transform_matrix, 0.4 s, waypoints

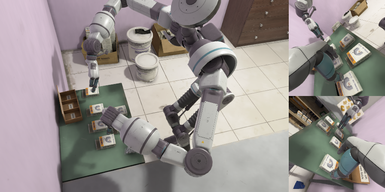R 664 -187 882, 23 -2 -97, 11 99 0, 52, tips 22 8 153, 21 107 155, 8 55 93. L 641 151 871, 19 -1 -98, 10 100 1, 70, tips 22 -12 154, 29 -103 155, 6 -103 154. Base. Camera 728 979 2036, -23 -63 -74, -95 31 3
right matrix: -0.967 0.110 0.231 0.664 0.107 0.994 -0.025 -0.187 -0.232 0.001 -0.973 0.882; gripper: 0.052; thumb: 0.022 0.008 0.153; index: 0.021 0.107 0.155; middle: 0.008 0.055 0.093
left matrix: -0.977 0.096 0.192 0.641 0.095 0.995 -0.013 0.151 -0.193 0.005 -0.981 0.871; gripper: 0.070; thumb: 0.022 -0.012 0.154; index: 0.029 -0.103 0.155; middle: 0.006 -0.103 0.154
base: 0.000 0.000 0.000

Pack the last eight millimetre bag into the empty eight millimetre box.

right matrix: -0.966 0.115 0.230 0.664 0.111 0.993 -0.029 -0.187 -0.232 -0.003 -0.973 0.882; thumb: 0.022 0.009 0.154
left matrix: -0.977 0.213 0.029 0.561 0.213 0.977 0.000 0.291 -0.028 0.006 -1.000 0.882; gripper: 0.067; thumb: 0.022 -0.014 0.154; index: 0.029 -0.102 0.155
